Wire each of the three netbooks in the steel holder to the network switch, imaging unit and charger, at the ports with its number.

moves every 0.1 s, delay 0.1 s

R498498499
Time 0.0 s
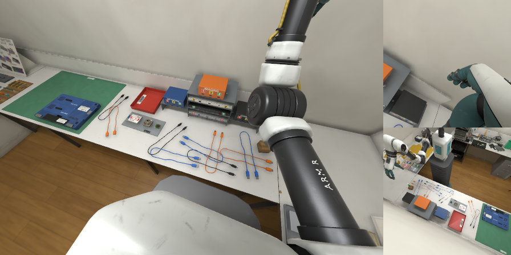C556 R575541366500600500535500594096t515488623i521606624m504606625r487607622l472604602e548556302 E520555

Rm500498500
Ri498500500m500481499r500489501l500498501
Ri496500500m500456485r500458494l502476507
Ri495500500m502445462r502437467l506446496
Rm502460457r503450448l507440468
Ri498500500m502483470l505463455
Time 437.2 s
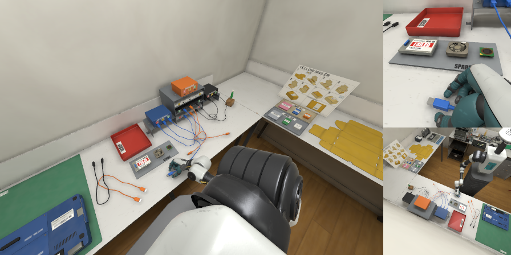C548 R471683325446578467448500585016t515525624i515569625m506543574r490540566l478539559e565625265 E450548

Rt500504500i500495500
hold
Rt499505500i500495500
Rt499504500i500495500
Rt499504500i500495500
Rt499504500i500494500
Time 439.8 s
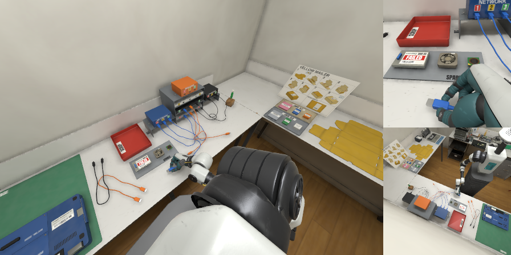C548 R473670328444579474460501592003t516533624i516558625m506545564r490542556l478541551e568622264 E450548

R504456521501516498500t502517494i503483493
R502458526501516499500t503520493i504480492
R502460530501516499500t503522491i504478490
R502464533501516499500t503525490i503476488
R502467535501517499500t504525490i501474487
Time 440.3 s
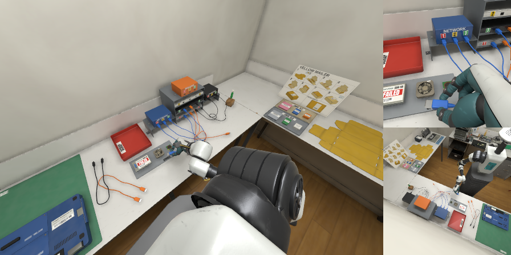C548 R475649342441580492487500599002t515534624i519558626m506545563r490543556l478541551e572620272 E450548

R503470538502517499500
R504473540502517499500i505475488
R505477542502516499500t504523491i504478490
R506481543502516499500t504525490i505477489
R508485544502516499500t504523491i504478490
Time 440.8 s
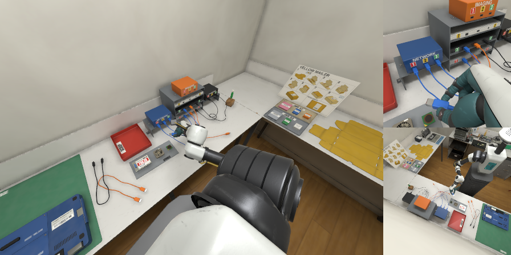C548 R478636362442581511516498599002t516534624i517558625m506545563r490543556l478541551e571616291 E450548

R510488545502517500500t503519493i503481492m500500499
R512491545502516500500t501512496i502488496r500501499l500501499
R513495545501516500500t501514495i502486495l500501500
R514498544501515500500t501513496i502487496
R515501544501515500500t501516495i503484494
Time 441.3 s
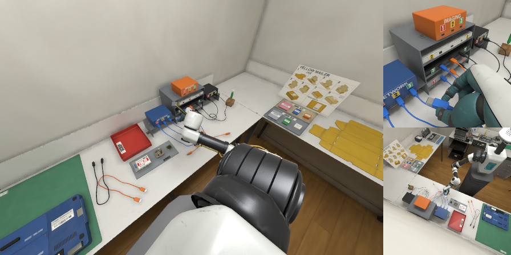C548 R485631386448580528543496590003t517533624i516558625m507545562r490543555l478542551e565613305 E450548

R516504544501515500500t501518494i503481492
R514506545500515501500t501521492i504479491
R512508545500515501500t502523491i505477490
R508510545500516502500t502526489i505475488
R504512545500516502500
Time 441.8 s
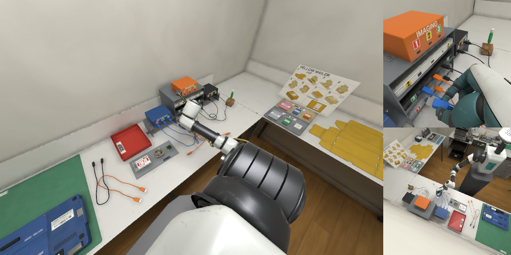C548 R493635410456580541565497576002t517534624i516557625m507545562r490544555l478542551e553615312 E450548

R500512541500515502500
R496510532500512501500t502525490
R495507522500509501500
R495504515500507501500
R497502508t501522492i504478490
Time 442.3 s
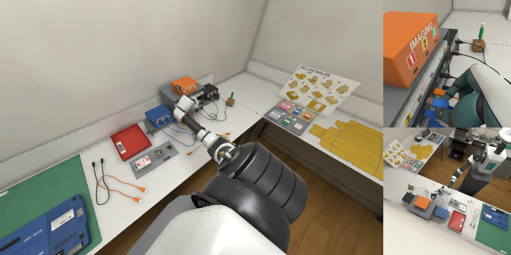C548 R493640428463579549580500560002t517534624i516558625m507545562r490544555l478542551e532616318 E450548

R498500502500502500500t500514495i503485494
R500498499t500511497i502488496
hold
hold
hold
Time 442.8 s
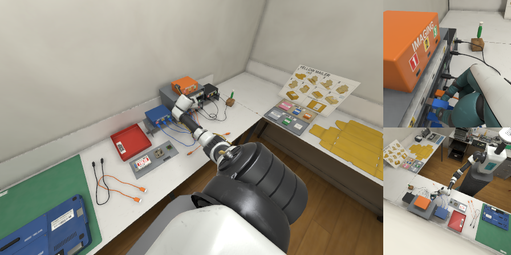C548 R493641430465579550581500558003t517533624i517558626m507545562r490544555l478542551e527615320 E450548

hold
R501497498
R501497497
hold
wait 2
R498498501497500498500
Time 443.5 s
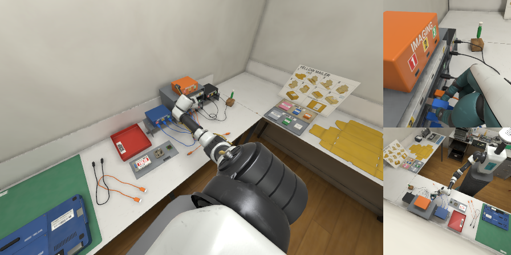C548 R493641429464579550581500558003t517533624i517558626m507545562r490544555l478542551e527615320 E450548

R497497502494500497500
R495497503495499497500
R496498503
R496498502
R498498502
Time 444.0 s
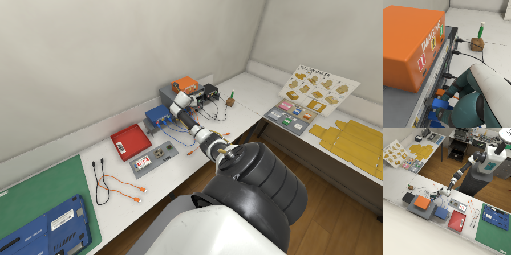C548 R492641431467583545581500559003t517533624i517558626m507545562r490544555l478542551e523613322 E450548

R498498501500501500500
R498497501500502500500
hold
R499498500
hold
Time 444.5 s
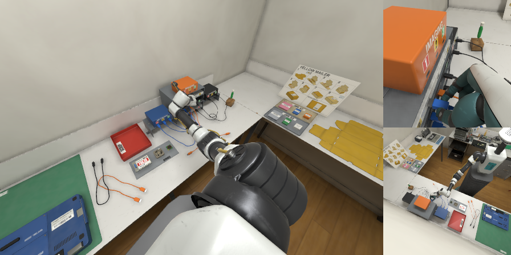C548 R491641432468583545582500557003t516533624i517558626m507545562r490544555l478542551e520612323 E450548

hold
Rt502513496i501487495
R497498499501504501500t504521492i503480491m500500501r500499501l501499501
R494499499503508502500t504523491i504477490
R492499499504509502500l501500500
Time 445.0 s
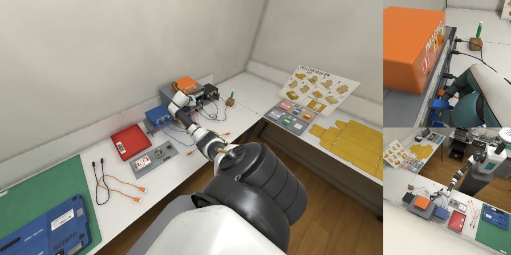C548 R490641432469582547584501554003t516534624i518558626m507545563r490543556l478542551e519612323 E450548

R492499500504509502500t504527488i504473486
R493498501504508502500t505531485i506469483r499501499
R493499502504507502500t507534483i508465480
R493499503503505502500t508537480i509461476
R491499504503504502500t509540477i510457472
